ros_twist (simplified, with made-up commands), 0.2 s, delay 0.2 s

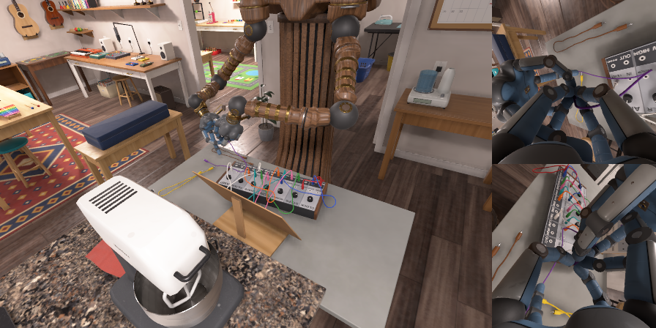R 550 -164 197, 23 78 -57, 96 -28 0, 5, tips 0 -12 162, 116 0 177, 0 13 162, -115 0 176. L 553 -151 221, -16 -55 -82, -52 76 -40, 5, tips 0 12 178, 10 0 178, 0 -13 178, -14 0 179. Base. Camera 1362 641 879, -62 -51 -59, -58 81 -9

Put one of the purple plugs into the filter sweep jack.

right_twist: {linear: {x: 0.000, y: 0.000, z: 0.000}, angular: {x: 0.00, y: 0.00, z: 0.00}}
right_gripper: {position: 0.014}
right_thumb: {thumb_x: 0.000, thumb_y: -0.005, thumb_z: 0.005}
right_index: {index_x: -0.015, index_y: 0.000, index_z: 0.006}
right_middle: {middle_x: 0.000, middle_y: 0.015, middle_z: 0.014}
right_ring: {ring_x: 0.000, ring_y: 0.000, ring_z: 0.000}
left_twist: {linear: {x: 0.000, y: 0.000, z: 0.000}, angular: {x: 0.00, y: 0.00, z: 0.00}}
left_gripper: {position: 0.000}
left_thumb: {thumb_x: 0.000, thumb_y: 0.000, thumb_z: 0.000}
left_index: {index_x: 0.000, index_y: 0.000, index_z: 0.000}
left_middle: {middle_x: 0.000, middle_y: 0.000, middle_z: 0.000}
left_ring: {ring_x: 0.000, ring_y: 0.000, ring_z: 0.000}
cmd_vel: {linear: {x: 0.000, y: 0.000}, angular: {z: 0.00}}
